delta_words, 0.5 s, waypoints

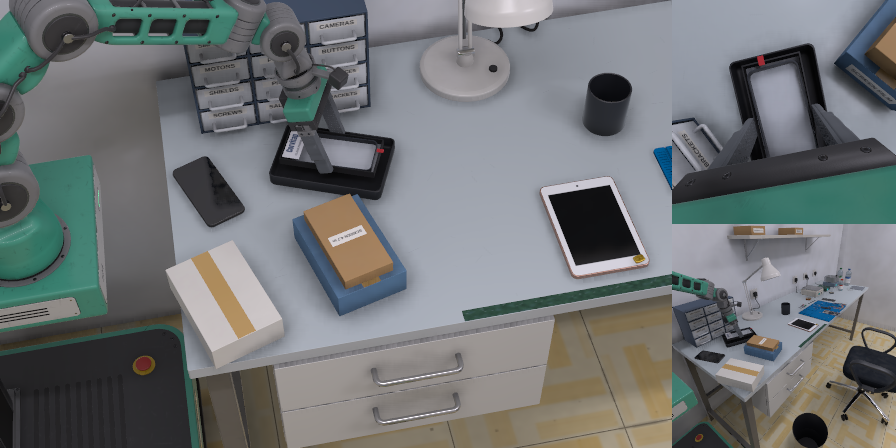R -77 1425 1330, 26 96 -6, -23 0 -97, 79. Camera 1474, -4 78 63, 100 5 0

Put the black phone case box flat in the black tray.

R down 27 tipaway 0 close 6
